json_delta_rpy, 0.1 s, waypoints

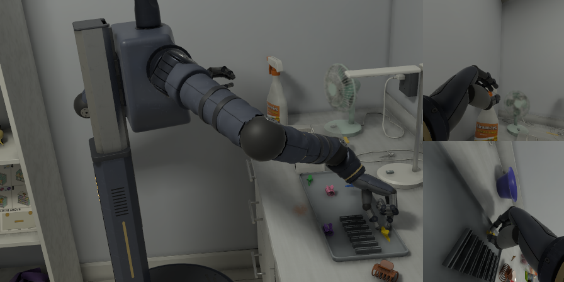R 501 -493 23, -11 -49 -87, 98 -22 0, 0, tips 15 37 123, 16 58 124, 6 43 74, -10 40 65, -21 39 59. L 354 242 231, 89 -43 -13, -32 -40 -86, 15, tips 15 -32 124, 21 -62 125, 4 -62 125, -13 -62 121, -28 -64 109. Base. Camera -164 -1438 753, 23 89 -39, 96 -28 -8

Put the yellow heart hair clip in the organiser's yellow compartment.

{"right": {"position": {"x": 0.0, "y": 0.3, "z": -4.6}, "rotation": {"roll": 0.4, "pitch": 0.0, "yaw": 0.9}, "grip": 0.06, "thumb": {"thumb_x": -0.6, "thumb_y": -5.1, "thumb_z": 1.4}, "index": {"index_x": -0.9, "index_y": 4.0, "index_z": 1.2}, "middle": {"middle_x": -0.1, "middle_y": 0.1, "middle_z": 1.2}, "ring": {"ring_x": 0.0, "ring_y": -0.1, "ring_z": 0.8}, "little": {"little_x": 0.1, "little_y": 0.0, "little_z": -0.2}}, "left": {"position": {"x": 0.0, "y": -0.1, "z": 0.0}, "grip": 0.16, "thumb": {"thumb_x": 0.6, "thumb_y": 0.3, "thumb_z": 0.2}, "middle": {"middle_x": 0.0, "middle_y": -0.1, "middle_z": 0.0}, "ring": {"ring_x": 0.0, "ring_y": -0.1, "ring_z": 0.9}, "little": {"little_x": 0.1, "little_y": -0.1, "little_z": 0.0}}, "base": {"forward": 0.0, "left": -0.1, "turn_left": 0.0}}
